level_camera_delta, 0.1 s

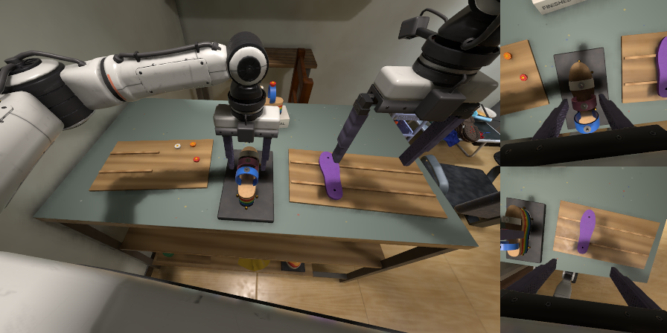R 248 277 246, 0 100 0, 100 0 -6, 128. L -7 377 308, 0 100 0, 100 0 -6, 73. Base. Head 10 52. Camera 473, 0 78 62, 100 0 0

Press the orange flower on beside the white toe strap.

R500500500 L495469504500501500500 B500500500 E500500
